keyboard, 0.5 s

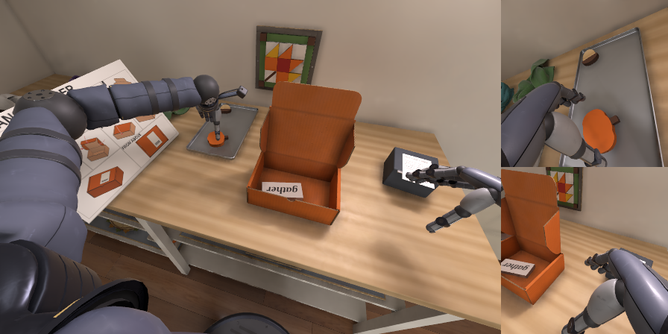R 355 352 236, -54 82 18, 14 -12 98, 96, tips 15 -12 123, 21 106 124, 4 106 125, -13 106 121, -28 104 102. L -127 447 614, 0 100 0, 22 0 -98, 96, tips 15 11 124, 21 -100 126, 4 -104 126, -12 -105 121, -28 -103 103. Base. Camera 510, 0 73 68, 100 0 0

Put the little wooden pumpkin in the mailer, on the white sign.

R> x1 L> f36
